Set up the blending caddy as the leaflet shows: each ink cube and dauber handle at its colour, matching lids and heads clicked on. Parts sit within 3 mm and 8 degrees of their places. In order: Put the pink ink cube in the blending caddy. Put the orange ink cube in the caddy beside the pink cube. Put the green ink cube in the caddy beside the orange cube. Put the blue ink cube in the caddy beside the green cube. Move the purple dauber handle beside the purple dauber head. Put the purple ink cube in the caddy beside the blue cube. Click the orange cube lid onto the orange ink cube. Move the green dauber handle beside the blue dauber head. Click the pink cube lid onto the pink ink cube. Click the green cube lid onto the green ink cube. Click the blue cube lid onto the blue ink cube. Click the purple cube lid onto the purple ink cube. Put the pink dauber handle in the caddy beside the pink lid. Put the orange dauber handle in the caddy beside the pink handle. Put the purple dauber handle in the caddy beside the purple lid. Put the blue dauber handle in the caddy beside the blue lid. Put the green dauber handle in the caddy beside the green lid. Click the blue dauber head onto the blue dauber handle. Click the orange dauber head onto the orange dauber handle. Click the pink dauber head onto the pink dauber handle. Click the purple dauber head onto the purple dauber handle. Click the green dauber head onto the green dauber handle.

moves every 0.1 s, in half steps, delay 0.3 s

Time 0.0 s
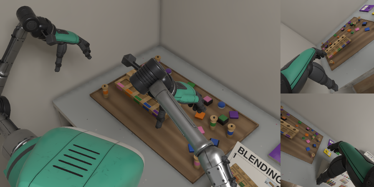C543 R521666411499600500580501560096t515488623i521606624m504606625r487607622l472604602e541642323 L440675481500600500420500440096t515512623i521394624m504394625r487393622l472396602e377694444

hold
B503502499
B511507496
B520513492
B527517489
B529519488
B527517490
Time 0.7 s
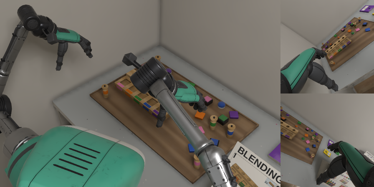C543 R523666413499600500581500559096t515488623i521606624m504606625r487607622l472604602e542642327 L442674484500600500420500440096t515512623i521394624m504394625r487393622l472396602e380694450

B520513492
hold
R497496491
hold
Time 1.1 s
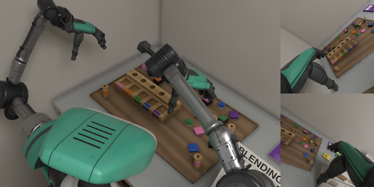C543 R531667425499600499582501557096t515488623i521606624m504606625r487607622l472604602e546642336 L452675498500600499418499443096t515512623i521394624m504394625r487393622l472396602e388694464

hold
hold
hold
hold
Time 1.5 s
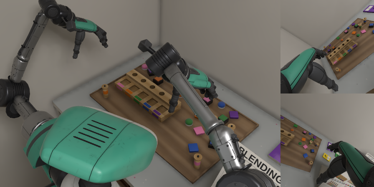C543 R530666424499600500582501557096t515488623i521606624m504606625r487607622l472604602e546642336 L452675497500600500418500443096t515512623i521394624m504394625r487393622l472396602e388694464

hold
hold
hold
hold
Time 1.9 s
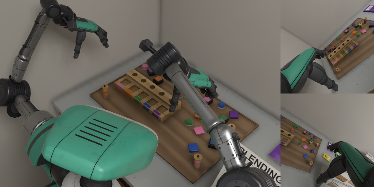C543 R531666425499600500582501557096t515488623i521606624m504606625r487607622l472604602e547642336 L453675498500600500418500443096t515512623i521394624m504394625r487393622l472396602e388694464

hold
hold
L500500500
L503504501499500498500
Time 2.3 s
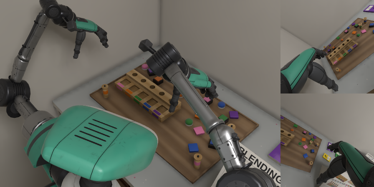C543 R531666425499600500582501557096t515488623i521606624m504606625r487607622l472604602e547642336 L453675498500600500418500443096t515512623i521394624m504394625r487393622l472396602e388694464

L503506503497500499500
L504506505497498499500e504506505
L505508507497498497500e506510506
L506508506e504510505
L509512507497500497500e504510505
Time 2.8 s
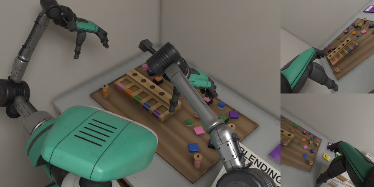C543 R531666425499600500582501557096t515488623i521606624m504606625r487607622l472604602e547642336 L453676499500600498418499443096t515512623i521394624m504394625r487393622l472396602e388694464

L511512507497500497500e503508503
L510516509494498496500e501510504
L512516509494498496500e504510505
L514516510494500496500e506512506
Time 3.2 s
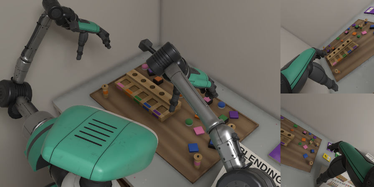C543 R531666425499600500582501557096t515488623i521606624m504606625r487607622l472604602e547642336 L455679500503600496418500442096t515512623i521394624m504394625r487393622l472396602e389696465

Re501504502 L518518508494500496500e509514507
Re500498500 L520518510494500496500e509516507
L522518509494500496500e510512505
L524522508494500496500e510518505
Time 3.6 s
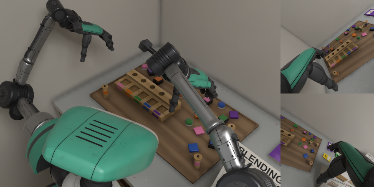C543 R531666425499600500582501557096t515488623i521606624m504606625r487607622l472604602e547643337 L458683502506599491419500442096t515512623i521394624m504394625r487393622l472396602e390699466

L528520507494500494500e511516507
L532520506494500496500e513516508
L534522507494500496500e519514512
L536520506496502495500e519512512
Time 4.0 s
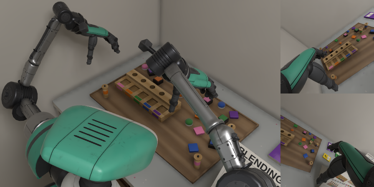C543 R530666425499600500582501557096t515488623i521606624m504606625r487607622l472604602e547642336 L464686504510599487418500442096t515512623i521394624m504394625r487393622l472396602e393702468

L537520503494502496500e519512512
L540518500494502496500e519508512
L544518499497504497500e519510510
L546518498497504497500e521508511
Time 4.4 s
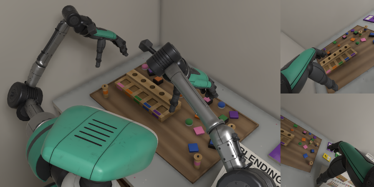C543 R531666425499600500582501557096t515488623i521606624m504606625r487607622l472604602e547642336 L472691505512598482418500443096t515512623i521394624m504394625r487393622l472396602e396704470

L546514498497504497500e524502515
L547516496e524502515
L549514495497504499500e524502513
L549512493e524498513
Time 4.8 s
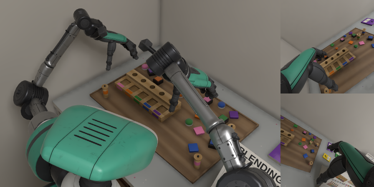C543 R531666425499600500582501557096t515488623i521606624m504606625r487607622l472604602e547642336 L481694504513597479416499446096t515512623i521394624m504394625r487393622l472396602e401705473

L548510491500504500500e524498513
L547510489e524496513
L546508492502504499500e526496512
L544508493503504501500
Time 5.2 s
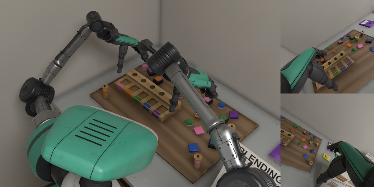C543 R531666425499600500582501557096t515488623i521606624m504606625r487607622l472604602e547642337 L492697502512597477415499448096t515512623i521394624m504394625r487393622l472396602e406704475

L542506491503502501500e523490511
L540506492504500501500e518486508
L538506493505500502500e515482507
L534504494505500502500e513480506
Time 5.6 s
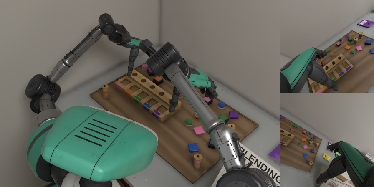C543 R531666425499600500582501557096t515488623i521606624m504606625r487607622l472604602e547642336 L501699501510597479413498450096t515512623i521394624m504394625r487393622l472396602e411703478

L530504495505500502500e510480505
L526506497505500502500e510480505
L523504498507500502500e508478504
L520504501508498504500e505478502
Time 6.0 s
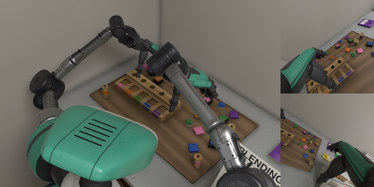C543 R531666425499600500582501557096t515488623i521606624m504606625r487607622l472604602e547642336 L508700499508598483413498450096t515512623i521394624m504394625r487393622l472396602e414699479

L516502503506498504500e503478501
L514502503505496502500e503480501
L512504504507496502500e500482500
L509504507508496504500e500482500
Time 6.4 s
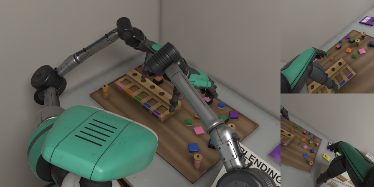C543 R531666425499600500582501557096t515488623i521606624m504606625r487607622l472604602e547642336 L513701500505599487414498450096t515512623i521394624m504394625r487393622l472396602e416694480

L507502508506496504500e500482500
L505504507505496502500e500484500
L503502508505496502500e496486499
L500502511505496502500e496488499
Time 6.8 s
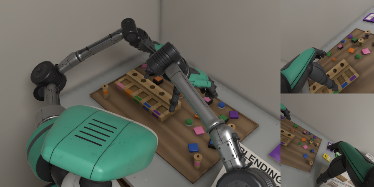C543 R531666425499600500582501557096t515488623i521606624m504606625r487607622l472604602e547642336 L515702501503600492415498447096t515512623i521394624m504394625r487393622l472396602e417691480

L500502511505496502500e498488501
L499502509505496502500e497490499
Re500498500 L499500509504496501500e497488497
L497502510504496501500e497490497
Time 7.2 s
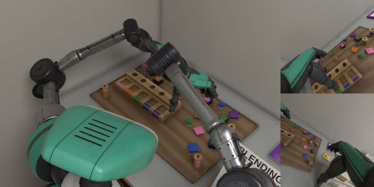C543 R531666425499600500582501557096t515488623i521606624m504606625r487607622l472604602e547642336 L515703504501600496417499444096t515512623i521394624m504394625r487393622l472396602e417688480

Re500502500 L497500510e497490497
L498500507503498501500e497492497
L498500505503498501500e499494498
L497500503
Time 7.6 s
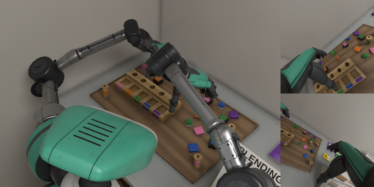C543 R531666425499600500582501557096t515488623i521606624m504606625r487607622l472604602e547641336 L515703506501600498418500442096t515512623i521394624m504394625r487393622l472396602e416685479

L497500503
L499500503500498500500
hold
L500498500
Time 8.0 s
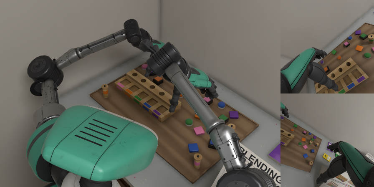C543 R531666425499600500582501557096t515488623i521606624m504606625r487607622l472604602e547642336 L514703507500600500419500441096t515512623i521394624m504394625r487393622l472396602e415685479

hold
hold
hold
hold
hold
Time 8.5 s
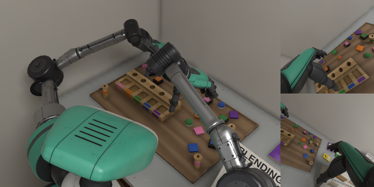C543 R531666425499600500582501557096t515488623i521606624m504606625r487607622l472604602e547642336 L514703507500600500419500441096t515512623i521394624m504394625r487393622l472396602e416685479

Lr500503501
Li501500500m501500500r500525500l501510505
Li502500500m502500500r501555484l504540505
Li502500500r502559458l507562484
Lr502538446l506552457
Lr501513462l503525456
Ll500503473
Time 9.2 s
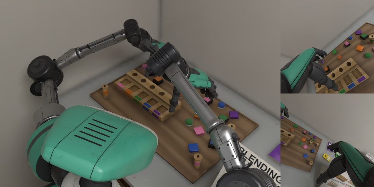C543 R531666425499600500582501557096t515488623i521606624m504606625r487607622l472604602e547642336 L514703507500600500419500441096t515512623i522395624m505394625r488435615l474423610e416685479

Lr501500496l500500493
R501498497 Lt500497501i501506501m500503500l501499496
R505498492500498500500 L500496500t500491501i501512501m500509500
R510498481500494500500 L506492500t500489501i500514501m500512500
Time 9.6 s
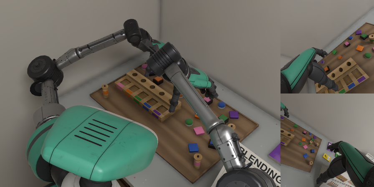C543 R531666425499600500582501557096t515488623i521606624m504606625r487607622l472604602e547642336 L514703507500600500419500441096t515512623i523394624m506394625r489460568l478461563e416685479

R518496468500488500500 L529492498t500488500i500512500m500512500l500500499
R527494456500484500500 L556498497501498502500t500489500i500511500m500512500
R533494450500484500500 L589508498501496502500t500488500i500511500m500512500e574468509
R536496447500484500500 L610520498500496500500t500493500i500505500m500511500
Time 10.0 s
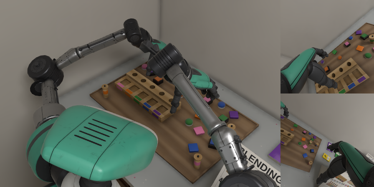C543 R532666422499600500581501559096t515488623i521606624m504606625r487607622l472604602e549643332 L515702507500600499419500441081t515502624i524408626m506404625r491460566l479461560e418684480

R533494445498482501500 L621538499502494499500t500495500i500504500m500505500
R532494446498482501500 L621558499502494499500t500496500m501503500
R532494448498482501500 L621568499502494499500i500502500
R532494448500482500500 L613574500t500487499i499507499m500507499r500500497l500500498
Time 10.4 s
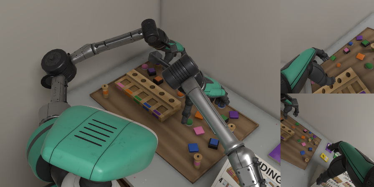C543 R539665412500600500573500568096t515488623i521606624m504606625r487607622l472604602e556648320 L534705507499600499421499439057t515491624i524419626m506418625r491460566l479461560e436678481

R534494447500482500500e513526442 L589576500502496499500t500498500i500501500m500502500r499500500l501500500e584514485
R533492445500482500500 L559576500i500498500m500499500l500500501
R530492447500482500500 L528570501r500500501l500500501
R525494453498484501500 L507568502i500498500
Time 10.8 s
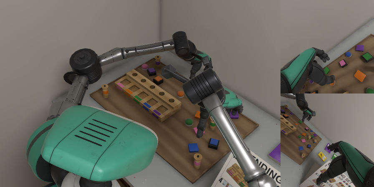C543 R546664400499600500563500577096t515488623i521606624m504606625r487607622l472604602e560654309 L559719506499600499423498436044t515482624i523424625m506423625r491460565l479461559e458680479

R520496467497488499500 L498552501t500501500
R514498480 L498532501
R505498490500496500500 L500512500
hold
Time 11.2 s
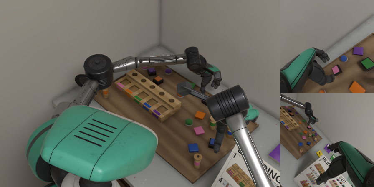C543 R552662390499600500553501585096t515488623i521606624m504606625r487607622l472604602e561659300 L565733506499600500424499435050t515486624i524420625m507420625r490460566l479461560e461685478

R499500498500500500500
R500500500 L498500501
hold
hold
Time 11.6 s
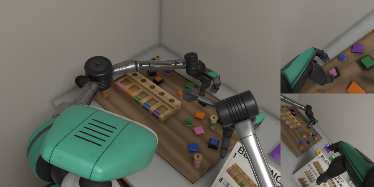C543 R553662388500600500551500586096t515488623i521606624m504606625r487607622l472604602e561660299 L565736506499600500424499435051t515486624i524420625m507420625r490460566l479461560e461686478

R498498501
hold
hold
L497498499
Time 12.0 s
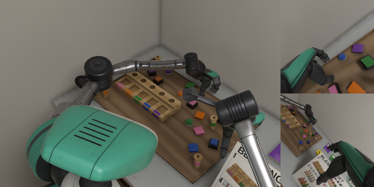C543 R553662388500600499551501586096t515488623i521606624m504606625r487607622l472604602e561660299 L564736506499600500424499435051t515486624i524420625m507420625r490460566l479461560e461686479

L485490495500498500500
L467482486500496500500
L439486478499494498500e435486515
L420496472497492499500e416490515
L427508475498492501500
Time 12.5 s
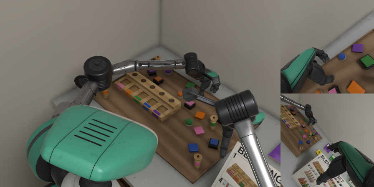C543 R553662388500600499551501586096t515488623i521606624m504606625r487607622l472604602e561660299 L562735506499600500424499434051t515486624i524420625m507420625r490460566l479461560e457685480

L451512482498494501500
L475512490
hold
hold
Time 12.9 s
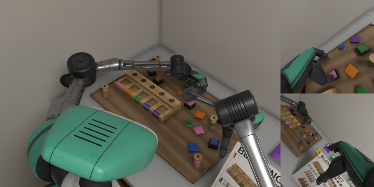C543 R553662388500600499551501586096t515488623i521606624m504606625r487607622l472604602e561660299 L548735501501600500428500431051t515486624i524420625m507420625r490460566l479461560e443685482

hold
L498522501t500497500i500503500m500503500
L497542503t500491500i500508500m500508500
L497540503t500496500i500502500m500502500
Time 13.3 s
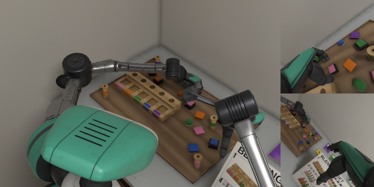C543 R553662388500600499551501586096t515488623i521606624m504606625r487607622l472604602e561660299 L546736500500600499428500430051t515486624i524420625m507420625r490460566l479461560e442685482

L499522503t501482497i499508499m500508498r500500498l500500498
L499508498t500498500i500504500m500503500r499500500l501500500
L499502498501500502500t500498500m500504500r500500501
Lt500495500i500503500m500503500r500500501l500500501
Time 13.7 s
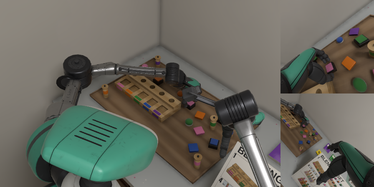C543 R553662388500600499551501586096t515488623i521606624m504606625r487607622l472604602e561660299 L546743501500600499428499430040t515480624i523425625m507425625r490460566l479461560e442688483

L500498500t502477494i499510498m499510497r500500498l500500498
L500488500t504465486i498517495m499515494r500500497
L500472500t503472489i499514496m499513495r500500497l501500497
L500444500t502476492m500514496r500500497l501499497
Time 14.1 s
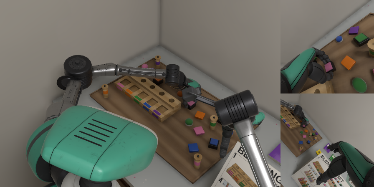C543 R553662388500600499551501586096t515488623i521606624m504606625r487607622l472604602e561660299 L546743500499600499428499430031t515475624i523429625m507429625r490460566l479461559e443688482

L498422501499498498500t501481494i499512497m500511497r500500497e499470496
L485418505499490498500t501484496i499510498m500509498r500500497l500500498
L467428514501478497500t500487497i499508499m499507498r500500497l500500498
L439452526501462497500t500491498i500506499m500506499l500500498
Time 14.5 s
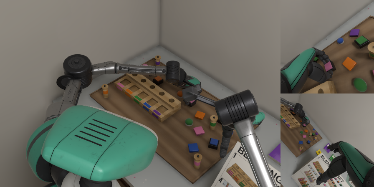C543 R553662388500600499551501586096t515488623i521606624m504606625r487607622l472604602e561660299 L546736501499600499429499430028t516473624i524429625m506429625r490460562l479460556e442684482

L419474536501448496500t500492498i500504499m500504499r500499497l500499498
L406490540502440495500t500494499i500503499m500503499
L402498542504436494500t500495499m500502499r500499499l500499499
L400500542505434496500m500503499r499498500l500499500
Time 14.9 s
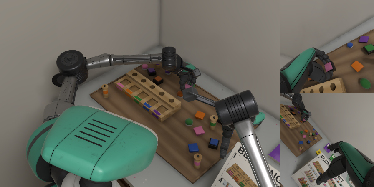C543 R553662388500600499551501586096t515488623i521606624m504606625r487607622l472604602e561660299 L537723505502600500444501417029t515474624i524430625m506429625r490460559l479460553e434682482

L400502541505434496500t501493498e458508496
L402506540505436496500t501491498i499504499m500504499e463508497
L402514542506436498500t501490498i499505499m499505499r500499499l500500499e468510494
L402528542506436500500t501488497i499506499m499506498e473514497
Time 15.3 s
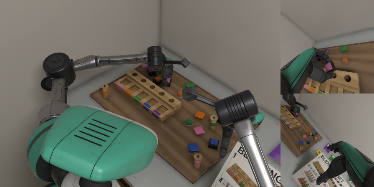C543 R553662388500600499551501586096t515488623i521606624m504606625r487607622l472604602e561660299 L517722514506600505487505401030t515475624i524430625m507429625r490458557l478459552e424685481

L403534544508434499500t501486497i499507499m499507498
L404540541509436501500t501487497r500500499
L411538536507442502500m500506498
L434530528505456502500
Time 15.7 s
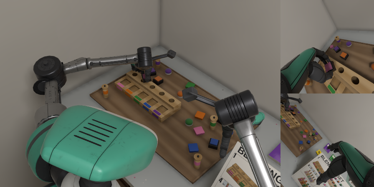C543 R553662388500600499551501586096t515488623i521606624m504606625r487607622l472604602e561660299 L497726523505599512533509406030t515474624i523430625m506429625r490457557l478459551e417688480

L456518520504470501500t501490498i500506499m500505499
L480508509503484501500i500505499
L492502503t500491498m500504499
Lt500492498i500504499
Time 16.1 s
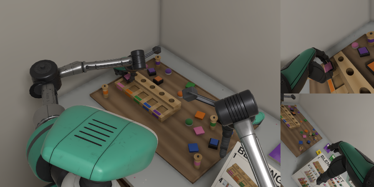C543 R553662388500600499551501586096t515488623i521606624m504606625r487607622l472604602e561660299 L481733530500599517564513425029t515474624i523430625m506430625r490457556l478459551e415690479

hold
Lt501493499m500503499
L503504501
L505508502501500497500t501491498m500504499
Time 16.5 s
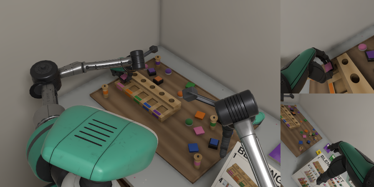C543 R553662388500600499551501586096t515488623i521606624m504606625r487607622l472604602e561660299 L479733531499598518568514428030t515475624i524430625m506429625r490457556l478459551e415690479

L503512503
L500512500
L499508496t500492498
L499504492497502499500
